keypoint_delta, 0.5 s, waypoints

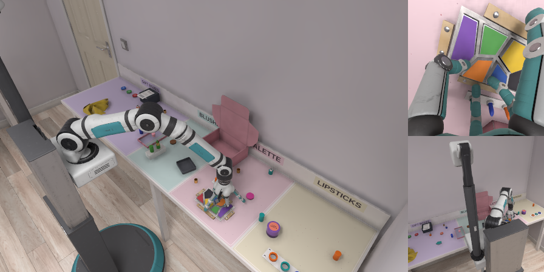R 71 1181 884, 0 100 0, -25 0 97, 42, tips 0 -29 146, 103 -34 136, 18 25 146, -16 23 146, -98 -32 142. Base. Camera 1213, -2 65 76, 100 2 0

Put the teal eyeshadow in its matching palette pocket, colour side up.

R468450528539494476522501518t500488500i509497493m506508500r492510500l485495488 B500500500
